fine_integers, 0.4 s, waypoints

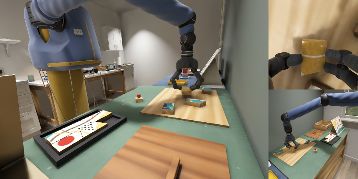R 896 -42 50, 0 0 -100, 99 17 0, 42, tips 0 -33 159, 15 32 161, -15 32 161. Camera 929 -769 242, -43 87 -25, 90 42 -7
89597,-4200,5028,-20226,-24005,53,4195,0,-3268,15907,1517,3181,16070,-1517,3173,16078

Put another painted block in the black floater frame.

88666,-5702,7028,-20233,-24012,-79,2734,0,-2568,15604,1517,2585,15861,-1517,2577,15870
